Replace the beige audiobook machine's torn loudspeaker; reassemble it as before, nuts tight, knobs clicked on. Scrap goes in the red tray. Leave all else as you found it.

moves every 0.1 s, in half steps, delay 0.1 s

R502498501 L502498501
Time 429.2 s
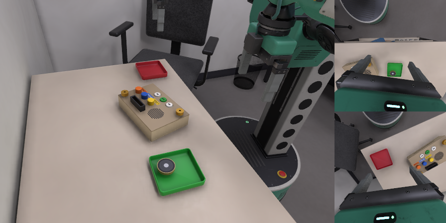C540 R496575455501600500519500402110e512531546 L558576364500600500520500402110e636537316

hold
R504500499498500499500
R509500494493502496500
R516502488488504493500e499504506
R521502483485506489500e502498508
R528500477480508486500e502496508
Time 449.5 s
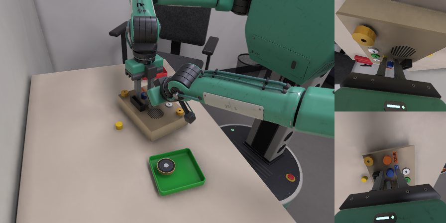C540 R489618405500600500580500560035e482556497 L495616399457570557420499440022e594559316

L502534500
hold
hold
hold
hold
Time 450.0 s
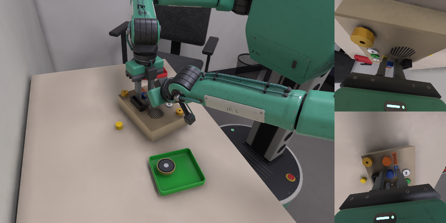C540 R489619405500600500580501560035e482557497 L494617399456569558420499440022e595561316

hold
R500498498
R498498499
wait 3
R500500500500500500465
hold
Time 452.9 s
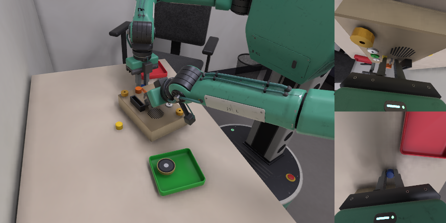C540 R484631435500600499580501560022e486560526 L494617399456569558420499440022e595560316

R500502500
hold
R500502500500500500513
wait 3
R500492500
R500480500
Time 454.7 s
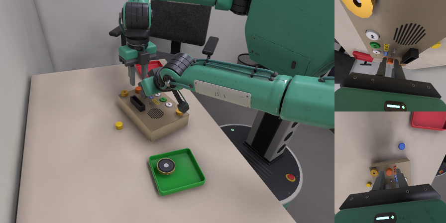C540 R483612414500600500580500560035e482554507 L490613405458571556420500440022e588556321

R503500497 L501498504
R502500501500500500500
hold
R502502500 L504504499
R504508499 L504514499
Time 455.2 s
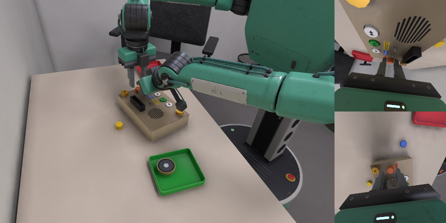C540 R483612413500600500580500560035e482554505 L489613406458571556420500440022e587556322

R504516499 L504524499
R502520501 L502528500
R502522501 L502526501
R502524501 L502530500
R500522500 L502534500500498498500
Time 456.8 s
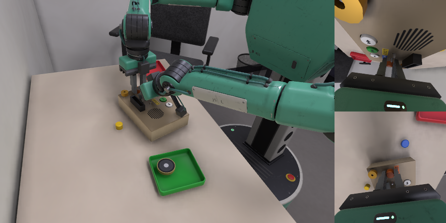C540 R483619412500600500580500560022e482557505 L488617406455568558421499439022e588560322

R500480500
R500468500
R502466501
R494468508
R481470523
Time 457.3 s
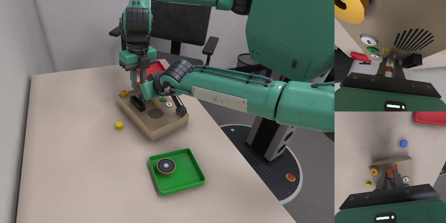C540 R483614413500600500580500560022e482555505 L489617406455568558421499439022e588560322

R468488538
R457520553
R459548551e506516542 L504530501
R470560538 L504520499
R482560521 L504500499e493486506
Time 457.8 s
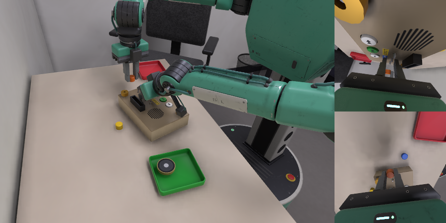C540 R475615422500600500580500560022e483555514 L489617406455569558421499439022e588560322

R490560511 L504476499e495470503
R497556507 L502458501
R503544505 L504456501
R502526501 L504472501
R502512500 L504488499
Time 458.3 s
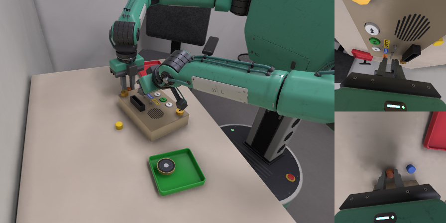C540 R472630426500600500580500560022e484561517 L489611406457571556420500439022e588554322

hold
hold
hold
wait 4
R502502500500500500512 L502498500500500500513
hold
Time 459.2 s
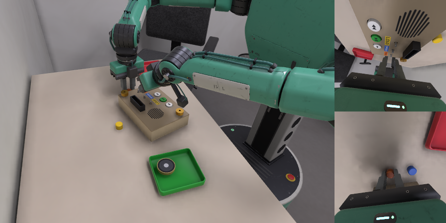C540 R472631426500600500580500560022e484562517 L489609406457571556420500439022e588554322

hold
hold
R504488499 L506494499498502500500
R504472499 L507488496495506503500
R500452498500512500500 L513486493487514507500
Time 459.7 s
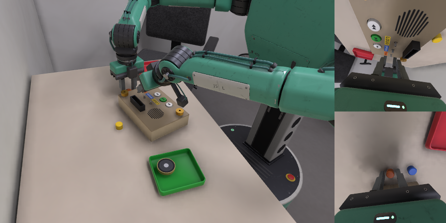C540 R472630426500600500580500560034e484562517 L489609406458571556420499440035e588554322

R497434495500536500500 L518490488478524509500
R494432491500566500500e497472488 L525494484468536514500
R491446488500590500500e496476482 L530498481460544515500
R487462487500604500500e497486480 L534502478459548516500
R486476485500608498500e498494482 L534504478458552514500
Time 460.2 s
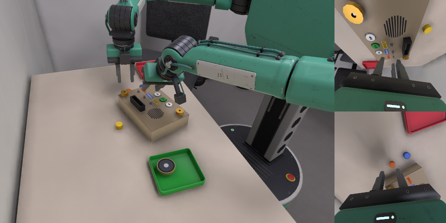C540 R470616424500600500599500513034e483556516 L495607402464581547408478468035e589549321

R486484485500608498500e497496478 L531502476462554511500
R487488487500610500500e497496478 L534500478463554511500
R489490486500610500500e498500482 L534500478465554508500
R490492484500610500500e497500480 L534500478464556506500
R492494481500610500500e498496476 L534502478466558504500
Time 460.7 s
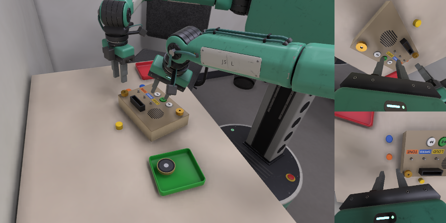C540 R466613420500600500566500425034e483554512 L503608396476591533409467524035e589543322

R493494481500610500500e498494474 L534500478468560503500
R499494480498610500500 L536502477469560499500e494486510
R503492479498610500500 L534496478470562497500e494478510
R509492477498610500500 L534496480474562496500e492480510
R516496474500610498500 L534502480476562493500
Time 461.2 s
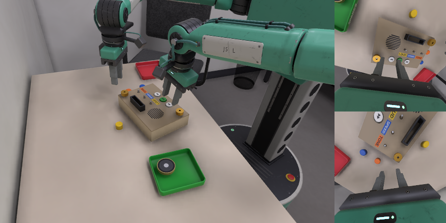C540 R465612415500600500473500404034e482552507 L511609391488598515437481575035e589538323

R521492468500608498500 L532498478478558493500
R528494469500604498500 L528498479480552492500
R530494470498586500500 L523498484486542493500
R526494478498560500500 L516498490490528494500e497492505
R518496488500534500500 L511500493495516495500
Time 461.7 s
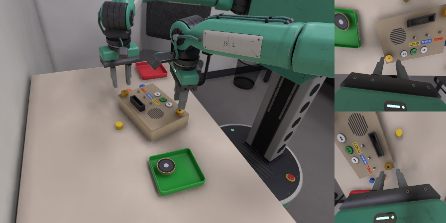C540 R471611407500600500409500458034e482553500 L517609386499600502477498597035e588536325

R511498495500514500500
hold
R502498500
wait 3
R504498501
hold
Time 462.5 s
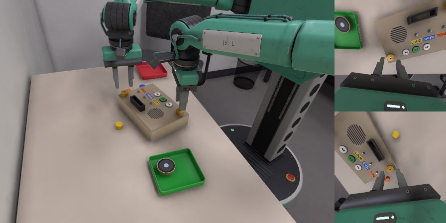C540 R472611406500600499405500468034e482552499 L518609385500600500481500598035e587535325

hold
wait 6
R504514499 L502514501
R504530499 L503530503
R502538500 L502540501
R500534500 L502536500500500502500
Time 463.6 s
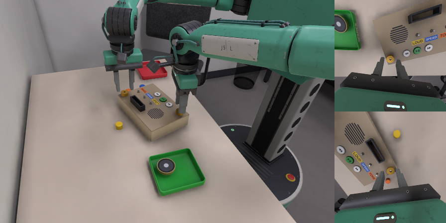C540 R473615406500600500405500468034e482554499 L518613386500600500481500598035e587536325

R502520500 L502522500
hold
hold
R502498501
hold
hold
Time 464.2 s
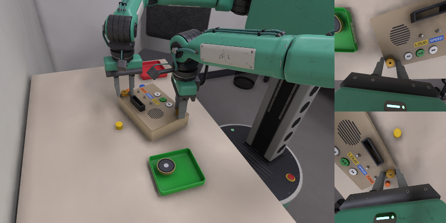C540 R472619406500600500405500468034e482557498 L518617386500600500481500598035e586539325

R502498500500452502466e501496494 L502498500500450500465e497492505
R502498500500402502500 L504498499500400500500
R502496500502376501500 L504498501500376500500e497484507
R502498501502374501500 L502498501500376500500
R502498501500374502500e501498496 L502498501500376500500e496482509
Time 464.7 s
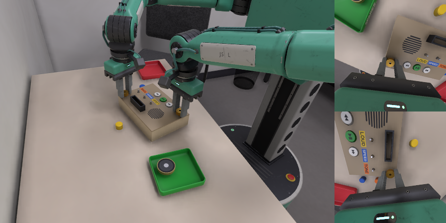C540 R472619406500600500446500416023e482556498 L518617386500600500424500565023e586537326

R502498501500376500500 L502498500500374500500
R502498500500376502500 L502498500500374500500e496482509
R502498500500374502500 L502498500500374500500
R502498500500374502500e501500494 L502498500500374500500e496480511
R502498500502376501500 L502498501500376500500
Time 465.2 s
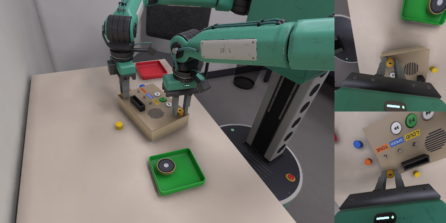C540 R472619406500600499552499415023e482556499 L518617386500600500408500460023e586532328

R502498500501376504500 L502498500500376500500e493478516
R504498499501374504500 L502498500500374500500
R504498499501374504500e501498494 L500498500500376500500e494474518
R504498499501374504500 L500498500500376500500
R504498499500376502500 L500498500500376500500e492474520
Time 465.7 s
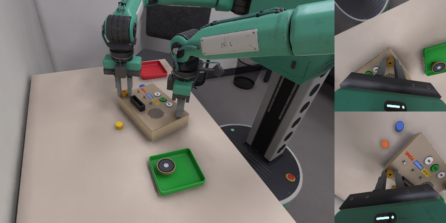C540 R472619406501600500600500509023e482556498 L518617386499600500496500400023e585525331

R504498499500376502500 L500498500500374500500
R504498499500374502500e501498496 L502498500500374500500e493472524
R504498499500374502500 L502498500500374500500
R504498499500374502500 L502498500500376500500e493468530
R504498499499376502500 L502498500500376500500
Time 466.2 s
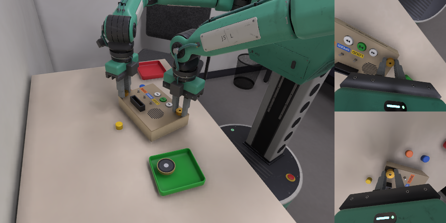C540 R472619406501600500535500594023e482556498 L518617386499600500588500453023e584517336

R504498499499374502500e500498498 L502498500500374500500e492466535
R504498499499382502500 L502498500500382500500
R504498499500424502500 L502498500500426500500
L502498500500470500500
hold
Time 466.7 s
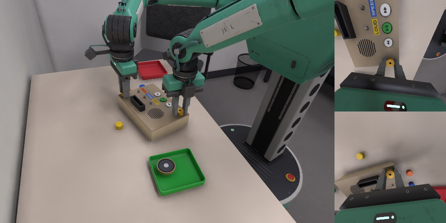C540 R472619406500600500449500586023e482556498 L518617386500600500592500539023e583509344

R504498499500500500500
hold
hold
R504498499500550500510 L502498500500550500510e499518486
R504498499500600500509 L502498500500600500509
R502498500500624500500e499500496 L504498499500624500500e502544465
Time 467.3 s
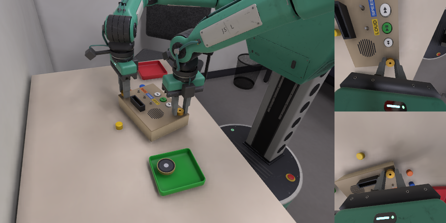C540 R472619406500600500459500591033e482556498 L518617386499600500596501528033e583509343

R502498500500624500500 L504500499500624500500
R502496501498626500500e499498496 L502498501500626500500e501540471
R502498501498626499500 L502498500500624500500
R500498500500626498500 L502498500500624500500e501536477
R502500500500624498500 L504500499500624500500
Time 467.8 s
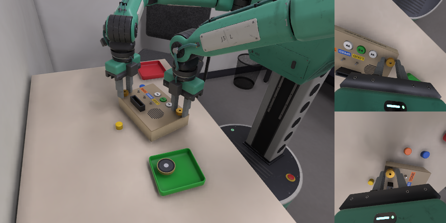C540 R473619406500600499564501577032e482556499 L518617386500600500568500426032e585519335

R504498499500624500500e501498494 L502500500500626500500e500532484
R502498501500626500500 L502500500500626500500
R502496500500626498500e501498494 L502498501500626500500e501530485
R502498500500626498500 L504498499500624500500
R502498500500626498500 L502498500500624500500e500526490
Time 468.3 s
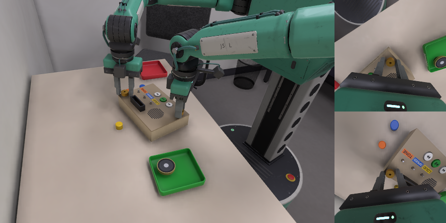C540 R472619406500600500597500476032e482556498 L518617386500600500463500407032e585527330

R502498501500624500500 L502500500500626500500
R502498501500624500500e499498496 L502500501500626500500e498524492
R502498500498624500500 L502500500500624500500
R502496500498626499500 L502498500500624500500e499522494
R502498501500624498500e499502496 L502498500500624500500
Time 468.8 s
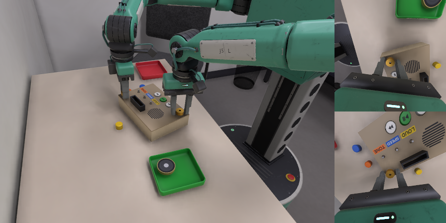C540 R472619406500600500521500402032e482556498 L518617386500600500400500493032e586533327

R502498500500624498500 L502496500500624502500
R504498499500624500500e501500494 L504498499500624500500e501520494
R504498499500626500500 L504500499500624500500
R502496500498618500500 L500498502500618500500e498516499
R502498501498576500500 L502500501500576500500
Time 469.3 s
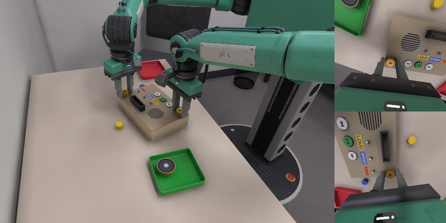C540 R473619406500600500421500438032e482556498 L518617385500600500449500586032e586538326

L502498501500530500500
R502498500500504500500
L502498500
R502498500500492500468 L502498500500492502468
R502498500500450500500e499496494 L502498500500450502500
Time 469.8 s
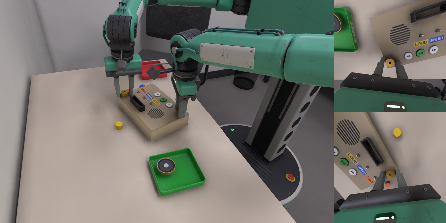C540 R472619406500600500405500468032e482557498 L518617386500600500481500598032e586539325

R502498500500404502500 L502498500500404500500e497490505
R502498500500380502500 L502498500500380500500
R502498501500376502500 L502498500500376500500e497486507
R502498500500376502500 L502498500500376500500
R502498500500376502500e501498494 L502498500500376500500e496482509
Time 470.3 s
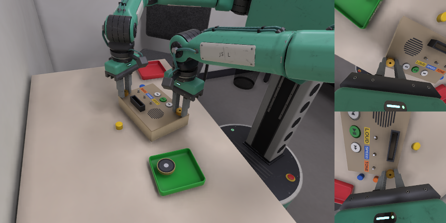C540 R472619406501600500456500410023e482556498 L518617386500600500417500556024e586536326

R502498500501374504500 L502498500500374500500
R502498500501374504500 L502498500500374500500e498480509
R502498500500376502500 L502498500500376500500
R502498500500376502500e501500496 L502498500500376500500e496478511
R502498500500374502500 L502498500500374500500
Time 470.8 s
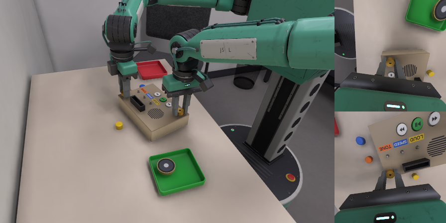C540 R472619406500600500561500421023e482557498 L518617386500600500413500450024e586531328

R502498500500374502500 L502498500498374500500e495476515
R502498500500376502500e499500494 L502498500498376500500
R504498499501376504500 L502498500500376500500
R504498499501376504500 L502498500500376500500e492474520
R504498499501374504500 L502498500500376500500
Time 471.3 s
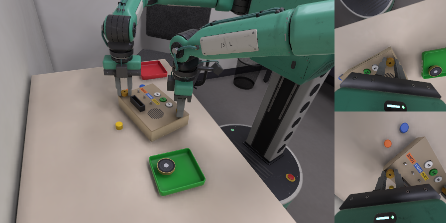C540 R472619406501600500598499520023e482556498 L518617386500600500507500400024e585525331

R504498499500374502500e501498496 L502498501498374500500e493470524
R504498499499374502500 L502498500500374500500e492470527
R504498499499376502500 L502498500500376500500
R504498499499376502500 L502498500500376500500e493468530
R504498499499376502500 L502498500500376500500
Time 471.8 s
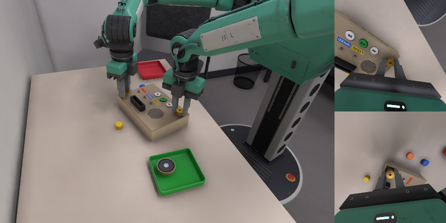C540 R472619407501600500524500597023e482556498 L518617386499600500593501463024e584516337

R504498499499382502500e500500498 L502498501500384500500e492468537
R504498499499424502500 L502498500500426500500
L502498500500470500500
hold
R504498499500500500500
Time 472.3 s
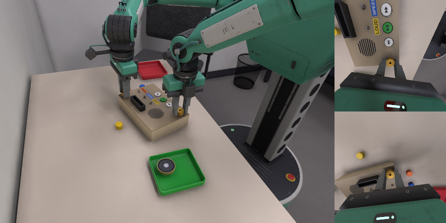C540 R472619406500600500449500586023e482556498 L518617386499600500592501539024e584509344

hold
hold
R504498499500550500510 L502498500500550500510
R504498499498600499509e499502496 L502498500500600500509e499538469
R504498499498624499500 L502500500500622500500
R504498499498626499500 L502500501498624500500e499542471
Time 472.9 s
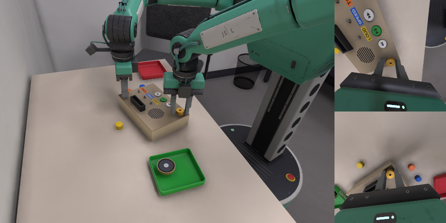C540 R472619406500600500490500600023e482556498 L518617386499600500600501495033e584512340

R502498500498626499500 L504500499500626500500
R502498500500626498500e501500496 L504498499500624500500e500538475
R502498500500624498500 L502498500500624500500
R502498500500624500500 L502498501500624500500e498532484
R502500501500626500500e499500496 L502500500500624500500
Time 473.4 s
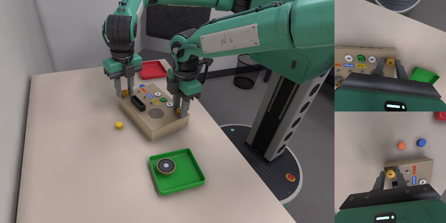C540 R473619406500600500586500552032e482556498 L518617386500600500539500408033e585521333

R502498500500624500500 L502498500500624500500
R502496500500624498500 L502500501500626500500e499534486
R502498500500624498500 L502500500500626500500
R502498501498626500500e500500498 L502498500500626500500e500528490
R502498501498626500500 L502498500500624500500
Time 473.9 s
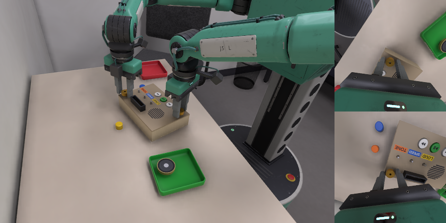C540 R472619406500600500584500446032e482556498 L518617386500600500434500425033e585529329

R502496500500624498500e501498496 L504498499500624500500e500524492
R502498500500624498500 L502498500500624502500
R502498500500624500500 L502498501500624502500e501518494
R502498501500626500500 L502500501500624500500
R502498501498626499500e499500496 L502498501500624500500e499518496
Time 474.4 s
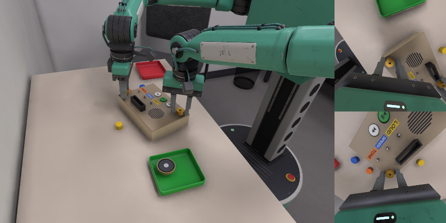C540 R472619406500600500488500401032e482556498 L518617386500600500403500525033e586535326

R502498500498626499500 L502500500500626500500
R502498500500624500500 L502498500500626500500e499518496
R504498499500616500500 L502498500500618500500
R504498499500574500500 L502498500500574500500
R502498501500530500500 L502500500500528500500
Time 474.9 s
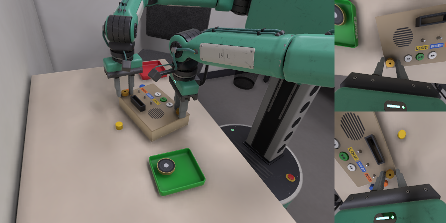C540 R473619406500600500407500463032e482556498 L518617386500600500476500597033e586539325

L502498500
hold
L502498500500500502500
hold
R502498500500472500468e499496496 L502498501500474500468e499494502
R502498500500426500500 L502498501500426500500
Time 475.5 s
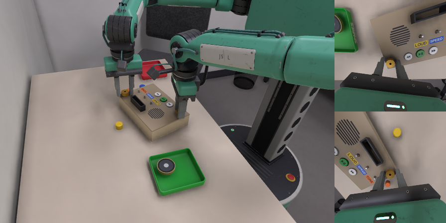C540 R472619406500600500405500468032e482557498 L518617385500600500481500598033e586540325

R502496500500390500500 L502498500500388500500e496488507
R502498500500376502500 L502498500500376500500
R502498500500374502500e499498496 L502498500500374500500e499480506
R502498500500374502500 L502498501500374500500
R504498501500374502500 L502498501498374500500
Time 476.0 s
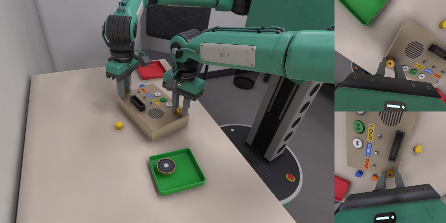C540 R472619406500600500466500406023e482556498 L518617385500600500411500547024e586536326

R504498501500376502500e499500496 L502498501500376500500e496484509
R504498499500376502500 L502498500500376500500
R504498499500374502500 L500498500500376500500e496478511
R504498499500374502500 L500498500500374500500
R504498499500374502500e501498496 L500498500500374500500e493478516
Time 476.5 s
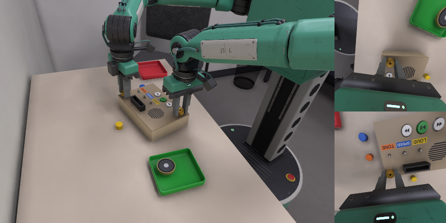C540 R472619406500600500570500428023e482556498 L518617386500600500419500441024e586531328

R504498499500374502500 L500498500500376500500
R504498499500374502500 L500498500500376500500e493478516
R504498499501374504500 L500498500500374500500
R504498499501376504500e501498494 L500498500500374500500e492474520
R504498499501376504500 L500498500500374500500
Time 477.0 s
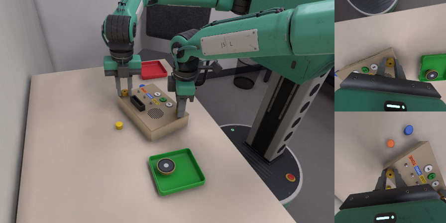C540 R472619406501600500595499531023e482556498 L518617386499600500518500402024e585524331

R504498499500374502500 L502498500500376500500e493470524
R504498499500374502500 L502498500500376500500
R504498499499374502500e499498496 L502498500500374500500e493468530
R504498499499376502500 L502498500500374500500
R502498500499374502500 L502498500500374500500e492466535
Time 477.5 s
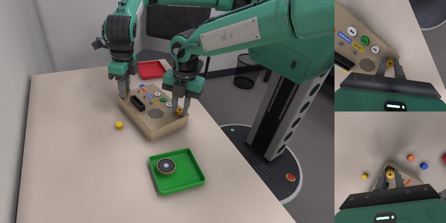C540 R472619407501600500513500599023e482556498 L518617386499600500596501473024e584516337

R502498500499402502500 L502498500500402500500
R502498500499450502500 L504498499500450500500
hold
hold
hold
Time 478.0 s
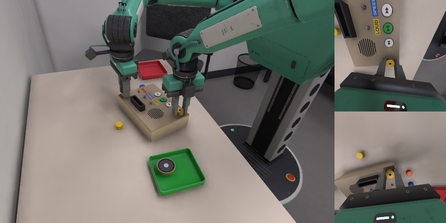C540 R472619406500600500449500586023e482556498 L518617386499600500592501540024e583510343

R502498500498550500510 L504498499500550500510
R502498500498600500509e499500496 L504498499500600500509e499536471
R504498499500624500500 L502498500500624500500
R503498497500624500500 L502498500500626500500e500540473
R502500500498624499500e499502496 L502498500500626500500
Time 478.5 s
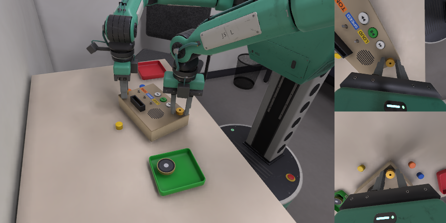C540 R472618406500600500502500600032e482556498 L518617386500600500599501485033e584515338

R502498500498624499500 L502498500500624500500
R502496501500626498500 L502498500500624500500e501538477
R502498500500624500500 L502500500500624500500
R502498500500624500500e501498494 L502498500500624500500e500532484
R502498500500624498500 L502500500500624500500
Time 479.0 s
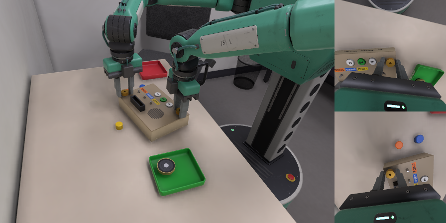C540 R472619406500600500591500542032e482557498 L518617386500600500529500404033e585524332

R502496500500626498500 L502498501500626500500e501528487
R502498501500626498500e499502496 L502500501500626500500
R502498501500624500500 L502498500500624500500
R502498501500624500500e499498496 L502498500500624500500e503526487
R504498499500624498500 L504500499500624500500
